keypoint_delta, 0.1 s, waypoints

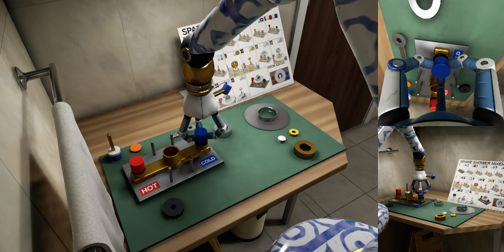R 2 490 549, -1 100 1, 12 1 -99, 29, tips 0 -23 132, 20 11 132, -19 11 132. Camera 566, -4 64 77, 100 6 0

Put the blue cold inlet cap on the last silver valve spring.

R500504500502500486498500514t500506496i490495495m510495494
